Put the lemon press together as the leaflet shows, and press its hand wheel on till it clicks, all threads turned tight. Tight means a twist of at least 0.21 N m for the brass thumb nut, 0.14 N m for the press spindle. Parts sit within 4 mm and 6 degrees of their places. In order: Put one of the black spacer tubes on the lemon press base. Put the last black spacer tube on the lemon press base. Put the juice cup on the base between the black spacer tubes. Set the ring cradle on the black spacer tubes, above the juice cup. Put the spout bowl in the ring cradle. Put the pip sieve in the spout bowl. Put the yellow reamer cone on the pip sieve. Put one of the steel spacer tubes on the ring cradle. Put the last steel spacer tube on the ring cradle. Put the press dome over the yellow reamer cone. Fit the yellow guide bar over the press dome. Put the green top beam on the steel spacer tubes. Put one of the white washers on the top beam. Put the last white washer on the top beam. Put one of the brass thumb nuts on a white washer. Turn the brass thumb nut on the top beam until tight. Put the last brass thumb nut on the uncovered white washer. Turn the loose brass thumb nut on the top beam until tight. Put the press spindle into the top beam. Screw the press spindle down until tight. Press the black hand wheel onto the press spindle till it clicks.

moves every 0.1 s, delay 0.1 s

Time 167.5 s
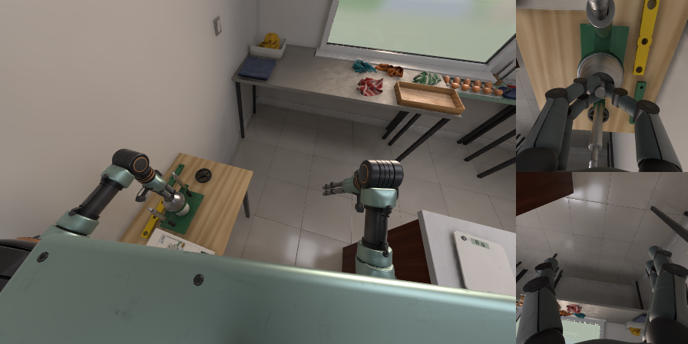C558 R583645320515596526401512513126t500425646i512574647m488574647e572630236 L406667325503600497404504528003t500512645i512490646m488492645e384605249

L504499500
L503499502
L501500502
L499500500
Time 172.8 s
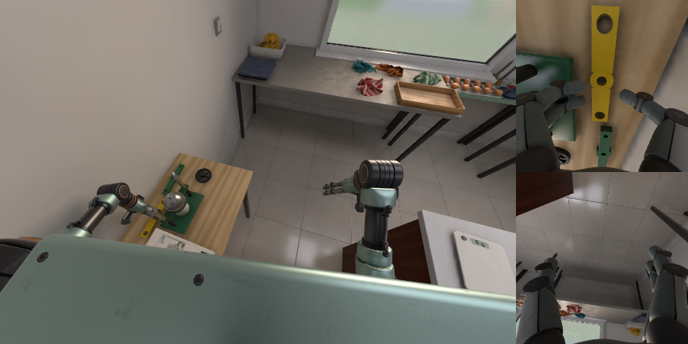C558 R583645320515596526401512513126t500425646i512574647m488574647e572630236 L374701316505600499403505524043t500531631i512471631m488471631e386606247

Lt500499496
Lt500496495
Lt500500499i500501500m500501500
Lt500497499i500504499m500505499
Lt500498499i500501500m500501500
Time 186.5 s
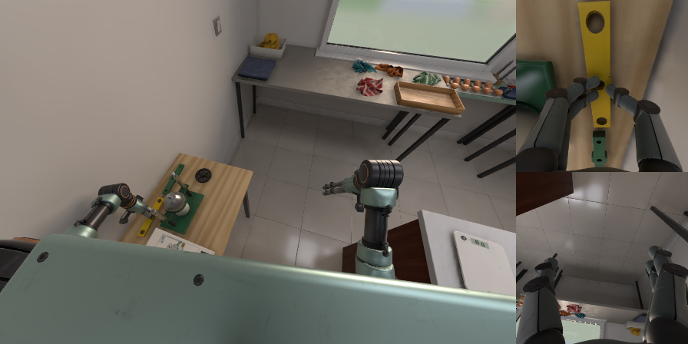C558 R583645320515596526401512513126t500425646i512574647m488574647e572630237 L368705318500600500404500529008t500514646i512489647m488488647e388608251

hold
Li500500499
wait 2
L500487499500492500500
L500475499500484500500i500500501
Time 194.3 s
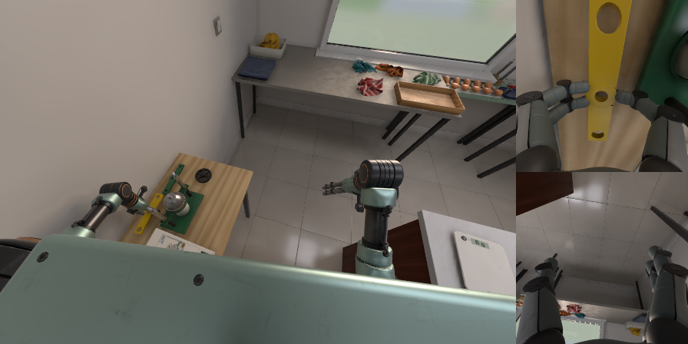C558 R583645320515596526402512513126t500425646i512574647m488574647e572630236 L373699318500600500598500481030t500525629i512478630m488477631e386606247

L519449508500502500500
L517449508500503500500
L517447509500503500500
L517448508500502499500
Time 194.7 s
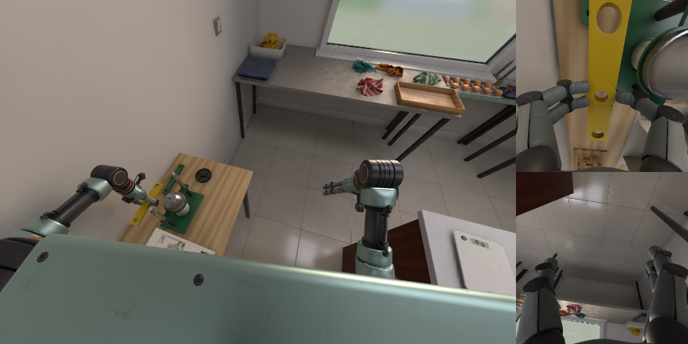C558 R583645320515596526402512513126t500425646i512574647m488574647e572630236 L382676322499600501597501477030t500525629i512478630m488477631e375592246

L519450507500502499500
L526453504499503500500
L533459502499503500500
L538469499
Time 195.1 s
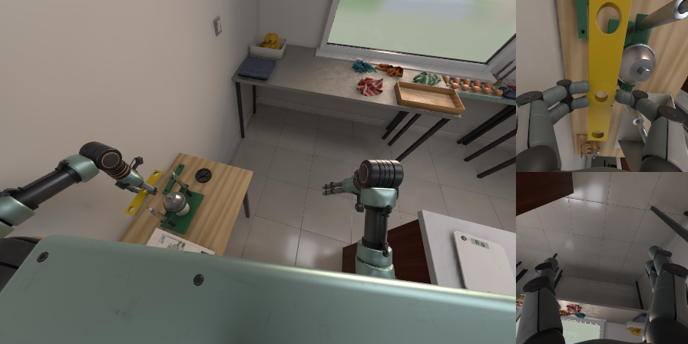C558 R583645320515595526402512513126t500425646i512574647m488574647e572630236 L391655325499600500596501474030t500525629i512478630m488477631e367575252

L537481496500501500500
L529495496
L518505497500501500500
L509506498
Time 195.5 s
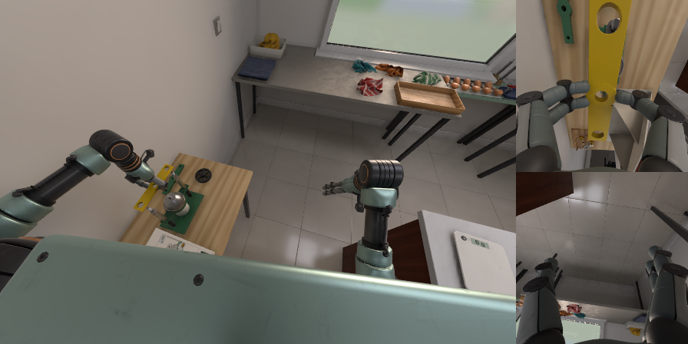C558 R583645320515596526402512513126t500425646i512574647m488574647e572630236 L405647325499600500596501472030t500525629i512478630m488477631e371585253

hold
hold
Lm500521489
hold
hold
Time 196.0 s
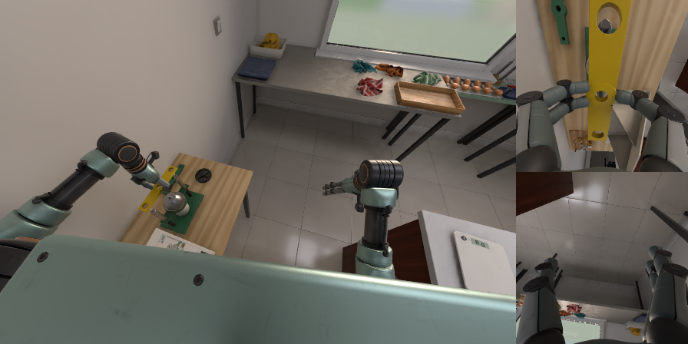C558 R583645320515596526401512513126t500425646i512574647m488574647e572630236 L408648325499600500596501471030t500525629i512478630m488477631e375591252

L499509498500498500500
L499520498499497500500
L500522498
L501517499
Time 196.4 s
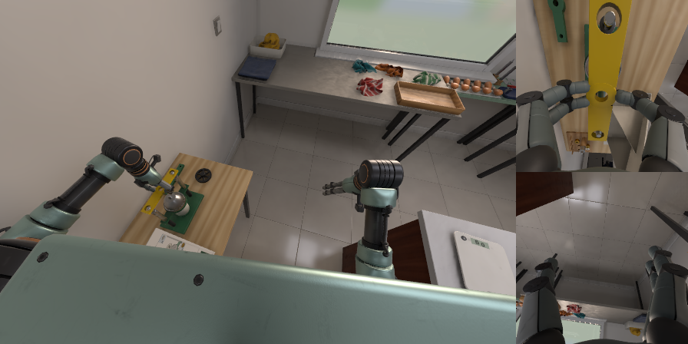C558 R583645320515596526401512513126t500425646i512574647m488574647e572630236 L407654325499600499596500474030t500525629i512478630m488477631e377595251

L501509499
hold
hold
L500499498
hold
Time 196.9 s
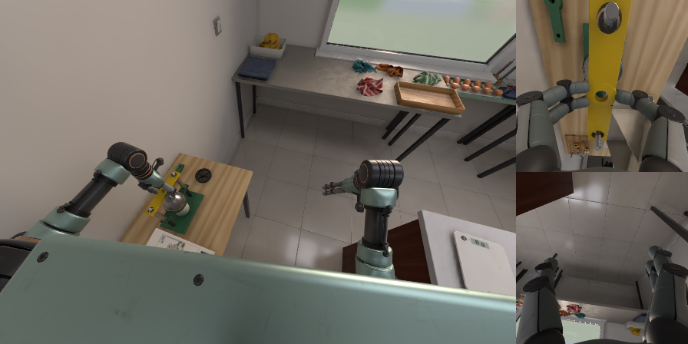C558 R583645320515596526401512513126t500425646i512574647m488574647e572630236 L407658325499600499596501474030t500525629i512478630m488477631e381600250

L500500499
L501502499
L501503499
L500504499
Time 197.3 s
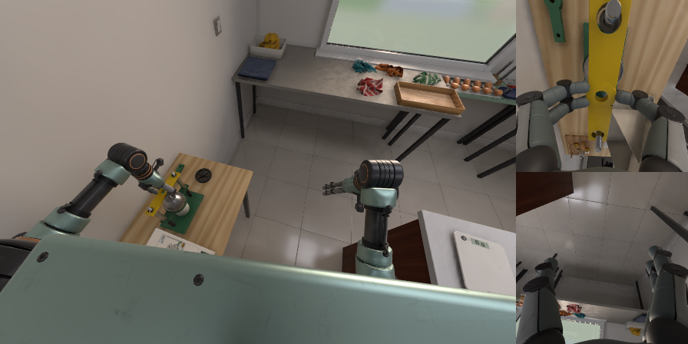C558 R583645320515596526401512513126t500425646i512574647m488574647e572630236 L407659324499600499596501474030t500525629i512478630m488477631e381601250

L500504499
L501504499
L501504499
L501504499
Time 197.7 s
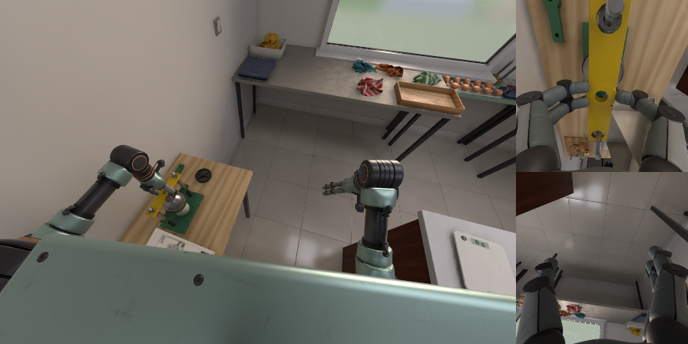C558 R583645320515596526401512513126t500425646i512574647m488574647e572630236 L407661325499600499596501474030t500525629i512478630m488477631e383603249

L502505499
L502504499
L501504499
L500504499
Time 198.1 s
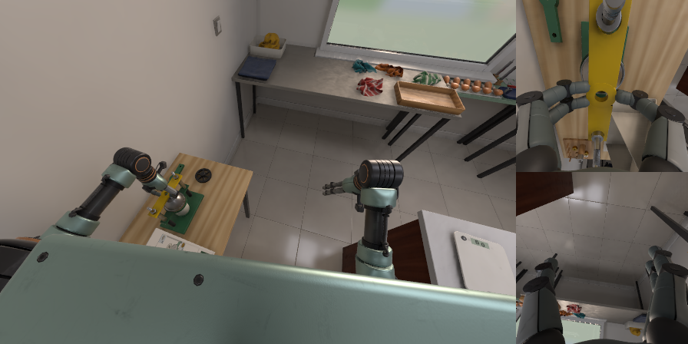C558 R583645320515596526401512513126t500425646i512574647m488574647e572630236 L407664325499600499596501474030t500525629i512478630m488477631e385605249

L500504499
L500504499
L501504499
L501504499
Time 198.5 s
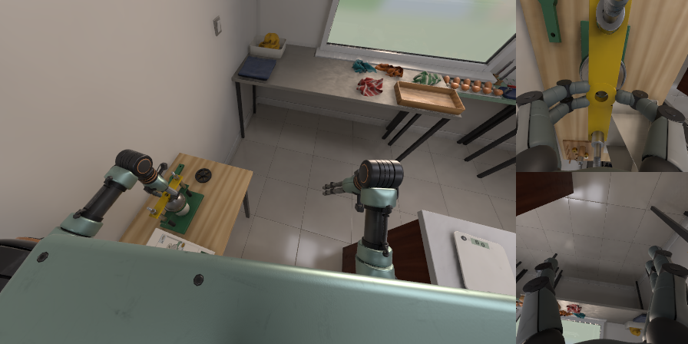C558 R583645320515596526401512513126t500425646i512574647m488574647e572630236 L407666325499600499596501474030t500525629i512478630m488477631e386606249

L500505499
L500505499
L500504498
L500504498
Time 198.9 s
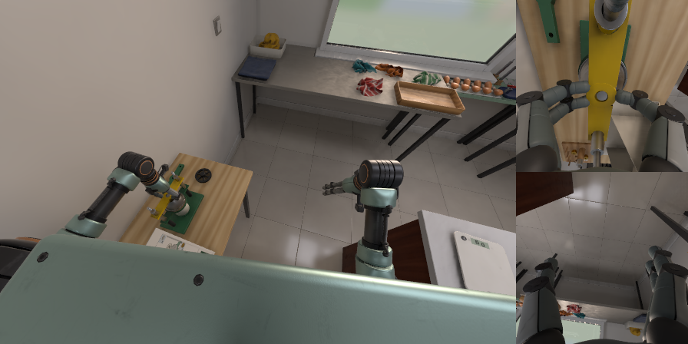C558 R583645320515596526401512513126t500425646i512574647m488574647e572630236 L407669325499600499596501474030t500525629i512478630m488477631e388608248

L500504499
L501504499
L501504499
hold
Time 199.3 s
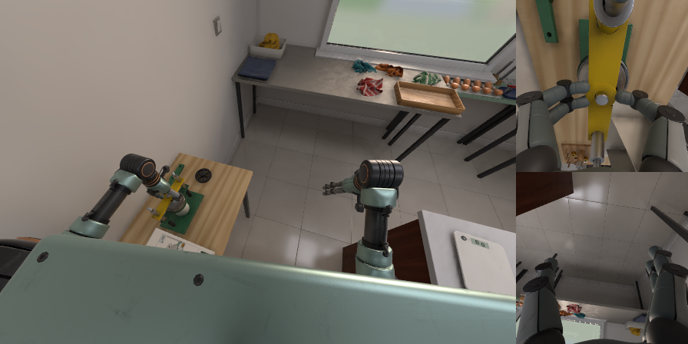C558 R583645320515596526401512513126t500425646i512574647m488574647e572630236 L407671325499600499596501474030t500525629i512478630m488477631e389609248

L500499499
L500499499
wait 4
Lt500480489i500517492m500519489
Lt500490496i500508497m500509496
Lt500501500i500500501m500500501
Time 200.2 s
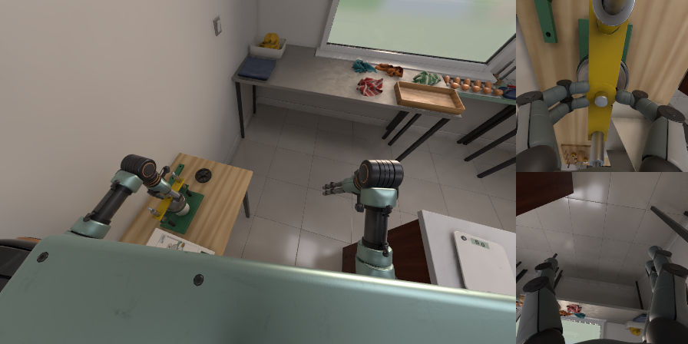C558 R583645320515596526401512513126t500425646i512574647m488574647e572630236 L407672325499600499596501474030t500525629i512478630m488477631e389610248

L500498499t500502500i500498500m500498500
Lt500503500i500497500m500497500
Lt500503499i500496499m500496499
Lt500507500i500492500m500492500
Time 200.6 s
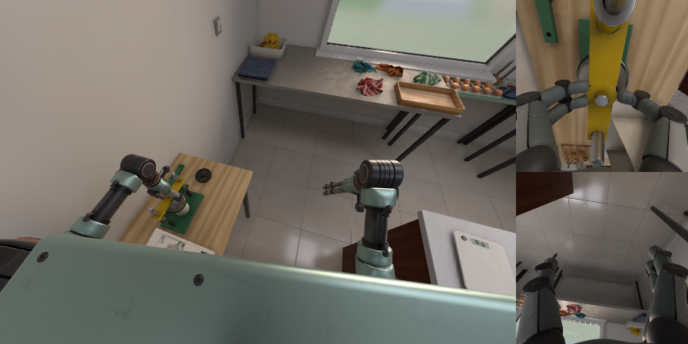C558 R583645320515596526401512513126t500425646i512574647m488574647e572630236 L407671325499600499596501474036t500528630i512476631m488475631e389609248

Lt500505500m500494500
Li500495500
hold
hold
Lt500499500
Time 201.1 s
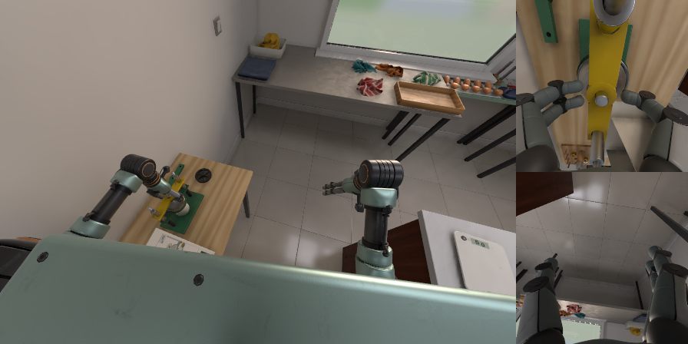C558 R583645320515596526401512513126t500425646i512574647m488574647e572630236 L407671325499600499596501474048t500533629i512468631m488469631e389609248

L501498499
L500490500
L497479502
L490476508
L483478516500499500500
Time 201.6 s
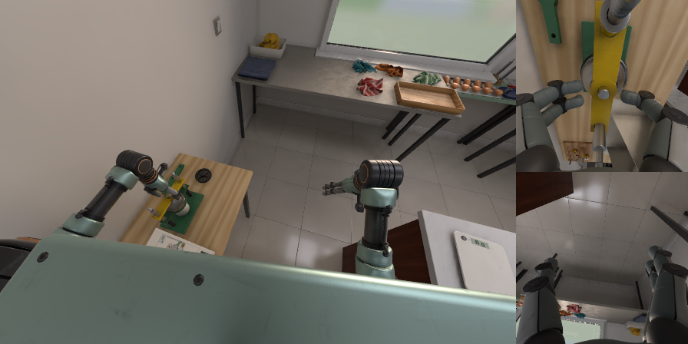C558 R583645320515596526401512513126t500425646i512574647m488574647e572630236 L406666326499600499596501474047t500533629i512468631m488469631e386607249

L477484525
L473489533
L474497536
L478503536
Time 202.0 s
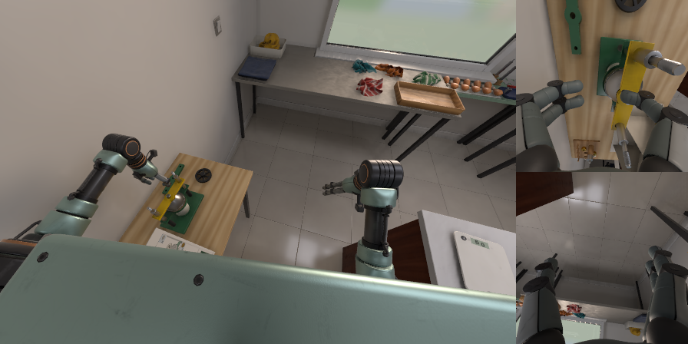C558 R583645320515595526401512513126t500425646i512574647m488574647e572630236 L395660338499600499597500474047t500533629i512468631m488468631e385604258

L488506530501500500500
L498507523
L507507516
L514505510
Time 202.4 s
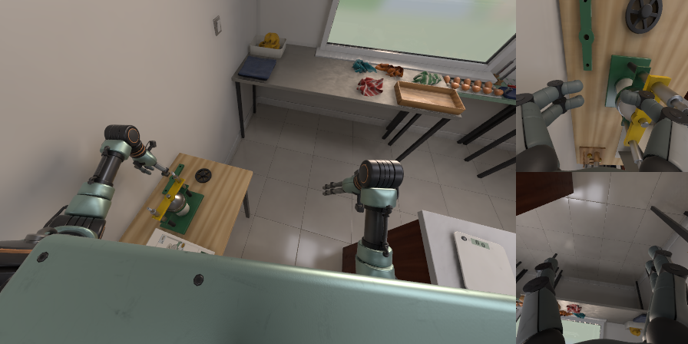C558 R583645320515596526402512513126t500425646i512574647m488574647e572630236 L391663351500600499597500475047t500533629i512468631m488468631e393607270

L513503505
L506501501
hold
hold
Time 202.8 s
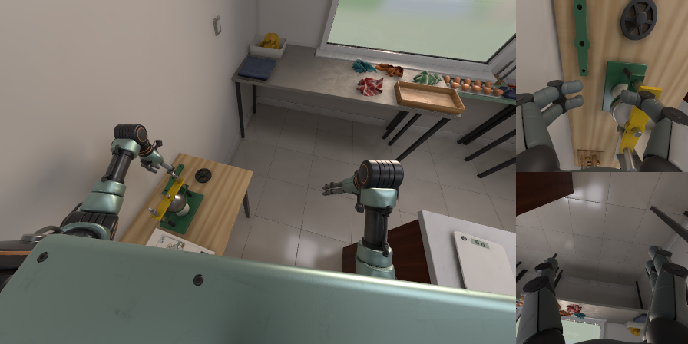C558 R583645320515596526401512513126t500425646i512574647m488574647e572630236 L395665353499600500597500475047t500533629i512468631m488468631e398610274

hold
hold
B505500500
B516501500
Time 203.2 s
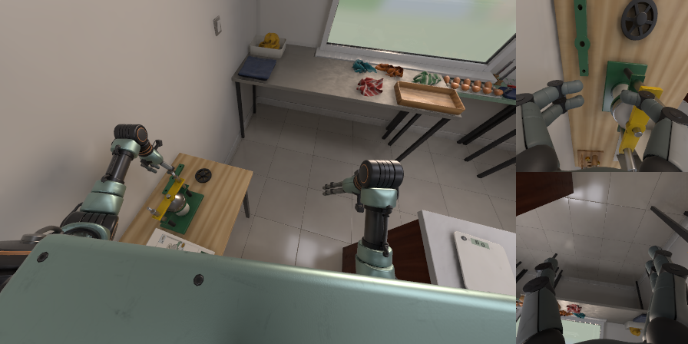C558 R583645320515596526401512513126t500425646i512574647m488574647e572630236 L395665353499600500597500475047t500533629i512468631m488468631e398610274

B530501500
B542501500
B550502500
B553502500
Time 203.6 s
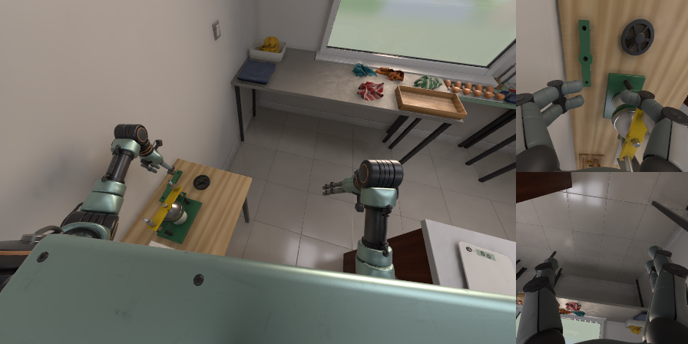C558 R583645321515595526402512513126t500425646i512574647m488574647e572630235 L395665354499600500597501475047t500533629i512468631m488468631e399610273

B553502500
B547502500
B538502500
L500497495 B525501500
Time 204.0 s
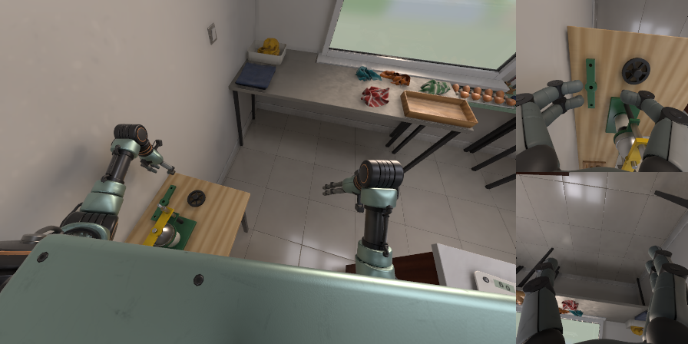C558 R583645319515596525401512513126t500425646i512574647m488574647e572629232 L395665352499600500597500474047t500533629i512468631m488468631e398610270

B512500500
hold
hold
hold
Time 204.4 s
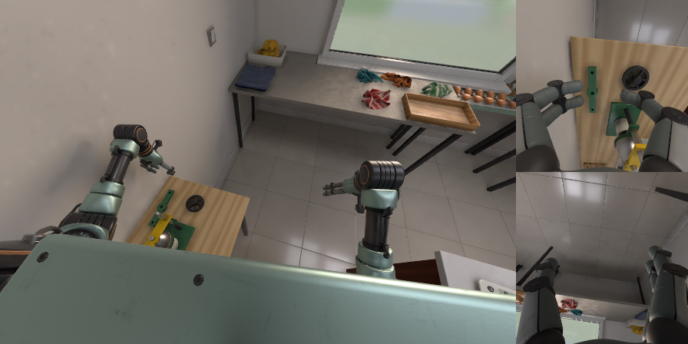C558 R583645319515596526401512513126t500425646i512574647m488574647e572630235 L395665352499600500597501474047t500533629i512468631m488468631e398610272

hold
hold
hold
hold
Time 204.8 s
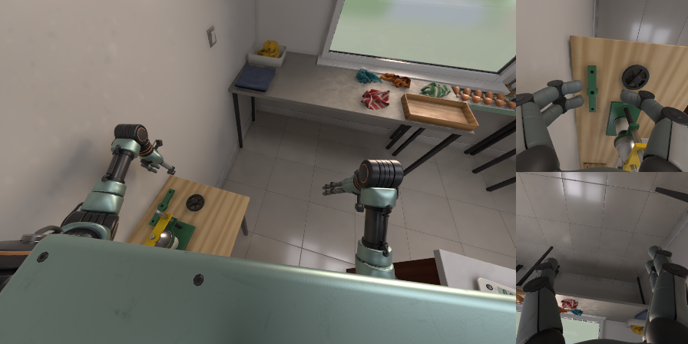C558 R583645320515596526401512513126t500425646i512574647m488574647e572629236 L395665353499600500597500475047t500533629i512468631m488468631e399610274

hold
hold
L497512488
L494527479
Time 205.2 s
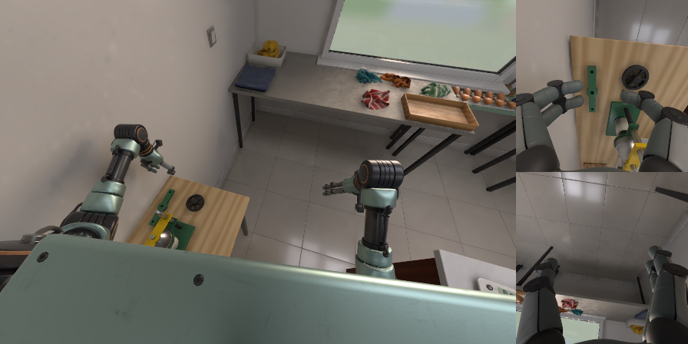C558 R583645320515595526401512513126t500425646i512574647m488574647e572630236 L395665353499600500597501474047t500533629i512468631m488468631e398610274

L493536473500499500500
L494537471
L491536471500499499500
L487535472
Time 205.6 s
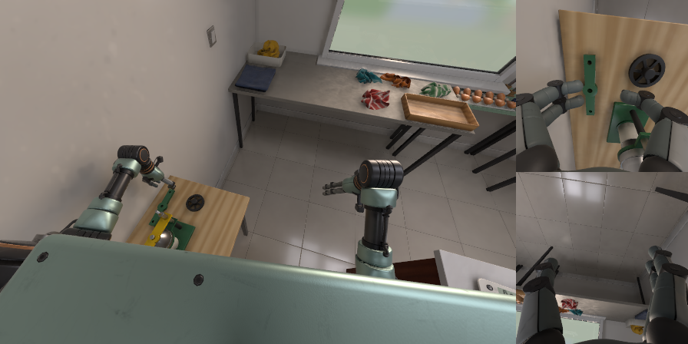C558 R583645320515596526401512513126t500425646i512574647m488574647e572630236 L392681341500600500597500475047t500533629i512468631m488468631e396612264

L481533474
L477532477
L480527483
L486521489
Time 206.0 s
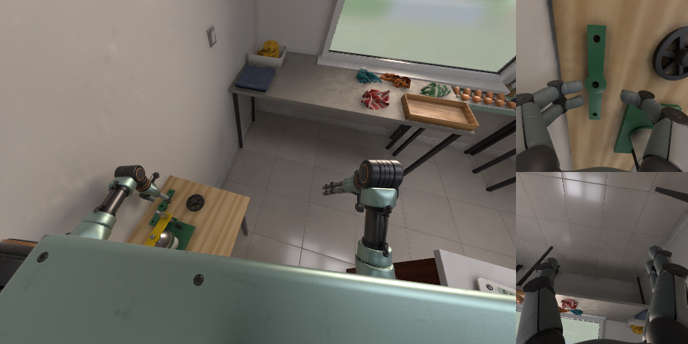C558 R583645320515596526401512513126t500425646i512574647m488574647e572630236 L383697331500600499597499476047t500533629i512468631m488468631e394612257

L494511494
hold
hold
hold
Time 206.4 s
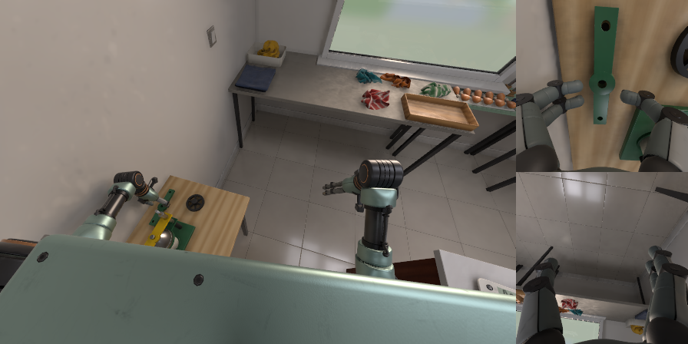C558 R583645320515596526401512513126t500425646i512574647m488574647e572630236 L380701329500600500597499476047t500533629i512468631m488468631e394613257

L500499499
L500506499
L500517499501500501500
L501522499
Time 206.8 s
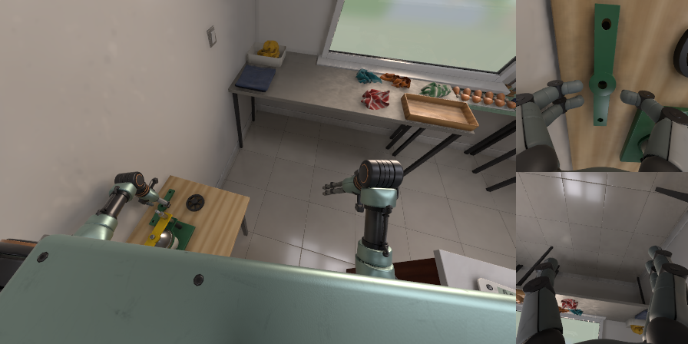C558 R583645320515595526401512513126t500425646i512574647m488574647e572630236 L380703329500600500597500476047t500533629i512468631m488468631e395613257

L501520499
L501512500
L501505499
hold
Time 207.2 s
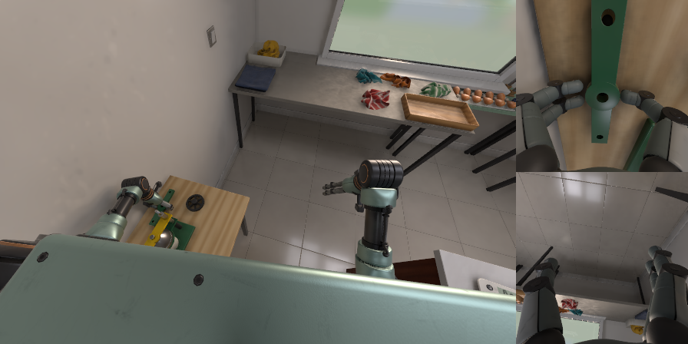C558 R583645320515596526401512513126t500425646i512574647m488574647e572630236 L380711329500600500597500476047t500533629i512468631m488468631e400616261

hold
L500500498t500497500i500504500m500504500
Lt500496500i500505500m500505500
L500500500500500499500t500495500i500505500m500505500
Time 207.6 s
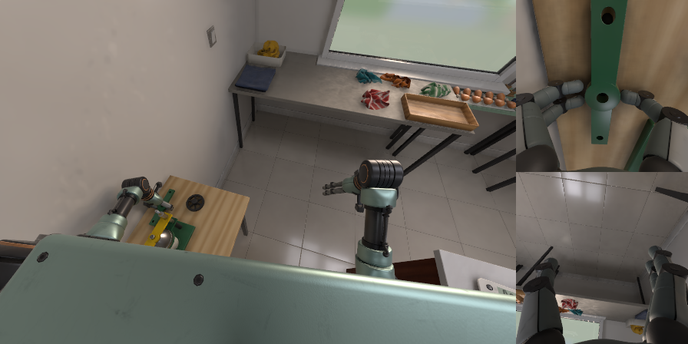C558 R583645320515596526401512513126t500425646i512574647m488574647e572630236 L380711329499600500597501476045t500531629i512470631m488470631e400616261

Lt500499500i500505500m500505500
Li500505500m500505500
Li500505500m500505500
Li500505500m500500501
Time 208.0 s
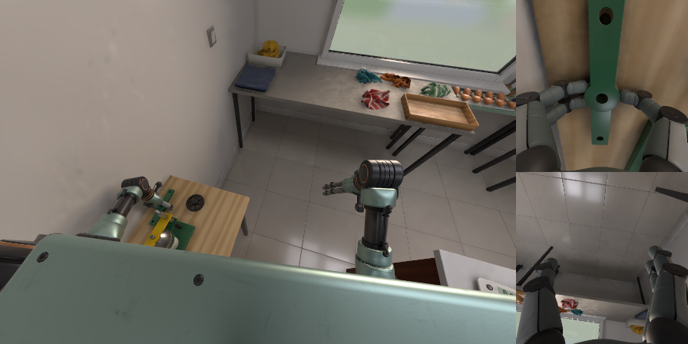C558 R583645320515596526401512513126t500425646i512574647m488574647e572630236 L380711329500600500597500476038t500530630i512475631m488475631e400616261

Lt500494498i500503499m500503499
Lt500485494i500509496m500510496
Lt500477489i500516492m500517492
L501497499t500476488i500518491m500519491
L503488501t500475487i500520490m500520490
L506478505500501500500t500476487m500521489
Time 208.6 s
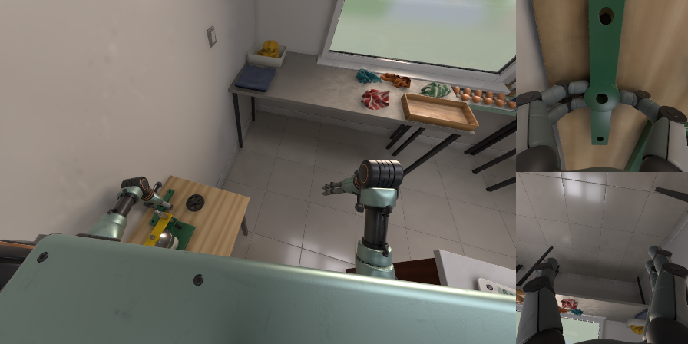C558 R583645320515596526401512513126t500425646i512574647m488574647e572630236 L380711329500600500597500476034t500528629i512476631m488476631e400616261

L514470514500504500500i500521489
L523467521500506500500
L529466527500508500500
L530469529500510500500
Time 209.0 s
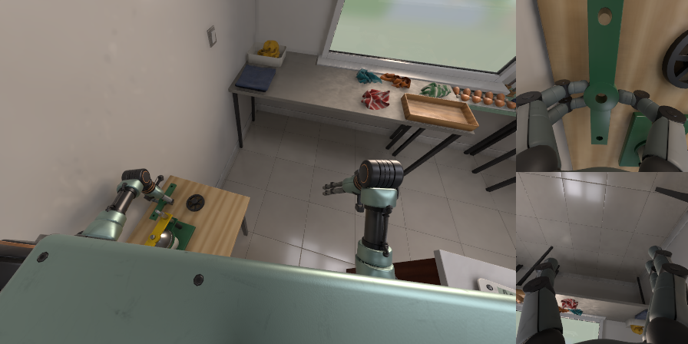C558 R584645320515595526402512513126t500425646i512574647m488574647e573630236 L386701335500600500596500471034t500527630i512476631m488476631e400615261

L531469529500510500500
L529469527500508500500
L525473522500505500500
L520478517
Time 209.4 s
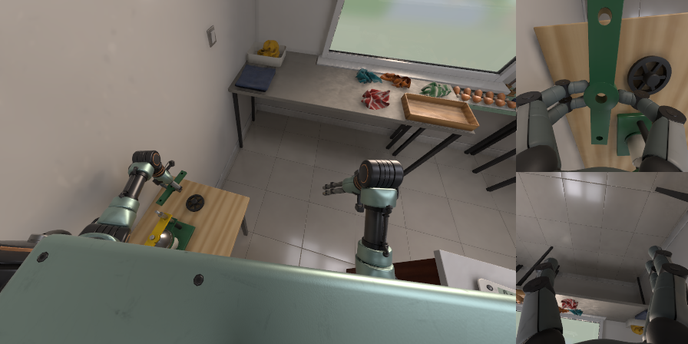C558 R583645320515596526402512513126t500425646i512574647m488574647e572629236 L398689347500600500591500458034t500527630i512476631m488476631e405616268

L511487508
hold
hold
hold
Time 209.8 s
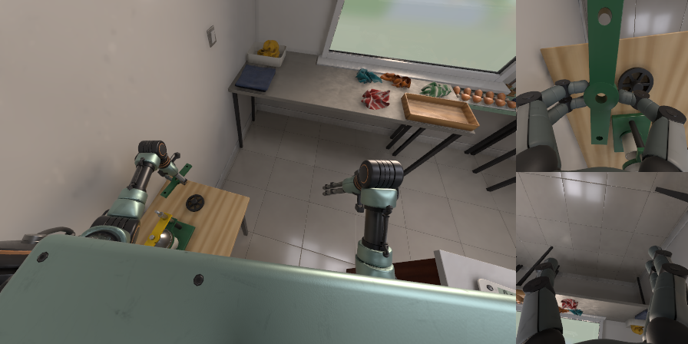C558 R583645320515596526401512513126t500425646i512574647m488574647e572630236 L404684352500600500590500457034t500527630i512476631m488476631e409617273

hold
B499500501
B494500507
B483500520
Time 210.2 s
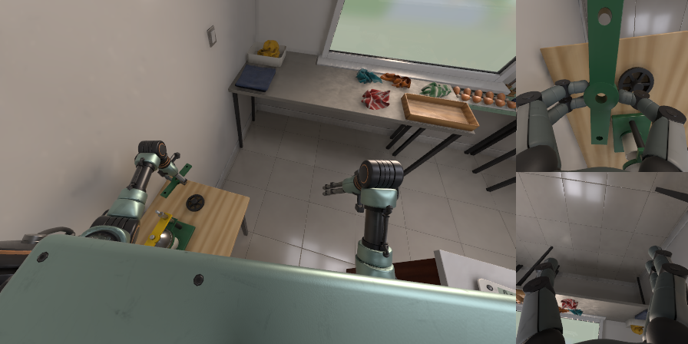C558 R583645320515596526401512513126t500425646i512574647m488574647e572629236 L404684352500600500590500457034t500527630i512476631m488476631e409617273

L500496496501501500500 B470500534
B458500546
L498495493501500500500 B449499557
B442498565
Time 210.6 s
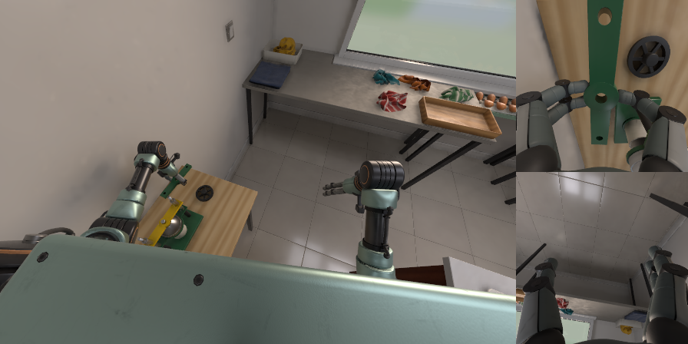C559 R583646318514596525401512513126t500425646i512574647m488574647e572629232 L403684350500600500590500456034t500527630i512476631m488476631e408617269

B438498570
B436497572
B439497569
Lt500477488i500522488m500522488 B441498567
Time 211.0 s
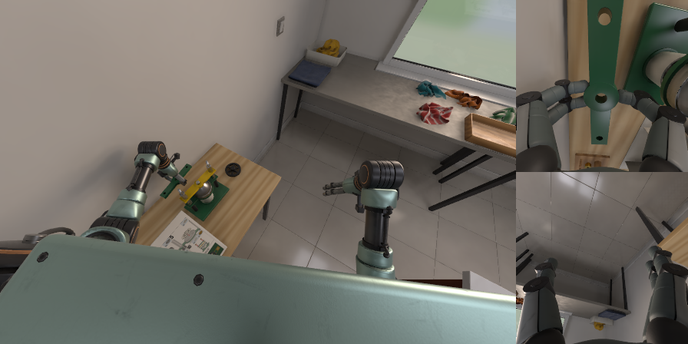C558 R584645320515595526402512513126t500425646i512574647m488574647e573630236 L404684352501600500590500456034t500527630i512476631m488476631e410617273

B449499559
B457499550
B468499536
B479500524
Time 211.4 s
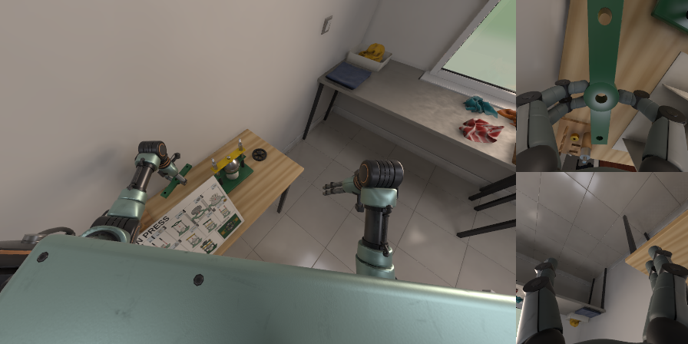C558 R584645321515595526402512513126t500425646i512574647m488574647e573630238 L404684353501600500590500456034t500527630i512476631m488476631e410617275

hold
hold
hold
hold
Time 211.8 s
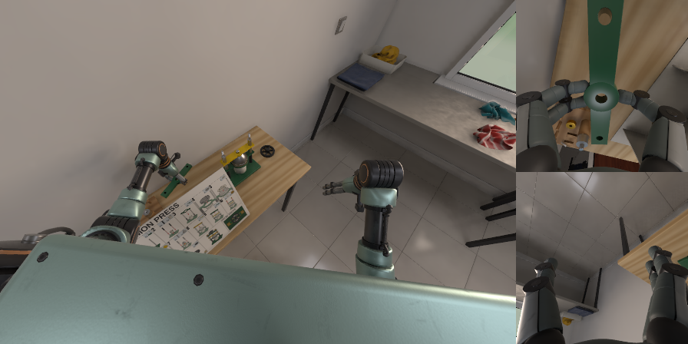C558 R584645321515595526402512513126t500425646i512574647m488574647e572630237 L404684353500600500590500456034t500527630i512476631m488476631e409617274

hold
hold
hold
hold
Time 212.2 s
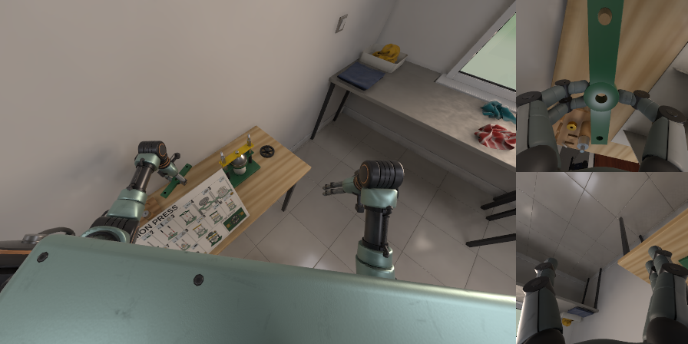C558 R583645320515595526401512513126t500425646i512574647m488574647e572630235 L404684352500600500590500456034t500527630i512476631m488476631e409617272

hold
hold
L515487505
L529475509
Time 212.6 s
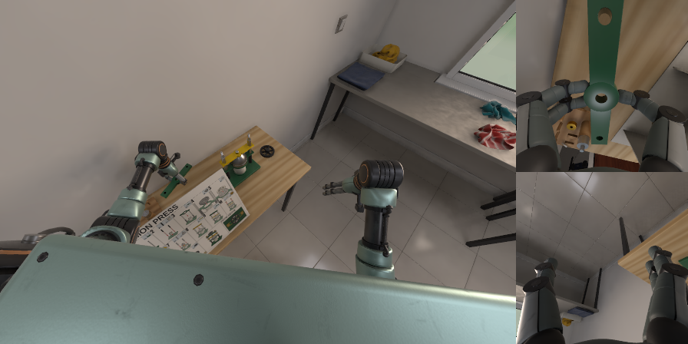C558 R583645320515596526401512513126t500425646i512574647m488574647e572629236 L404684352500600500590500456034t500527630i512476631m488476631e409617273

L537468513
L539468515
L538467516500501500500
L535465517500503500500
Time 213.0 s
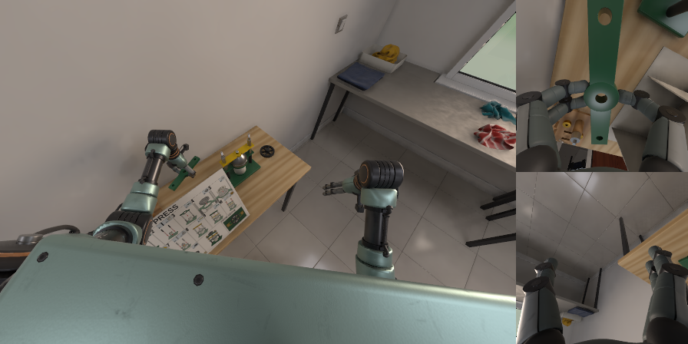C558 R583645320515595526402512513126t500425646i512574647m488574647e572630236 L418673358500600500590500456034t500527630i512476631m488476631e417618278

L533463517500506500500
L532462517500509500500
L532464517500512500500
L535467518500513500500
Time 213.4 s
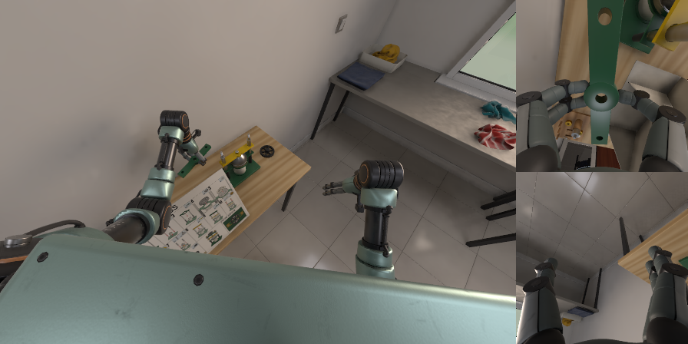C558 R583645320515596526402512513126t500425646i512574647m488574647e572630235 L432659366500600500586500449034t500527630i512476631m488476631e428616287

L539473517500513500500
L543480517500512500500
L545485516500510500500
L546489515501509500500
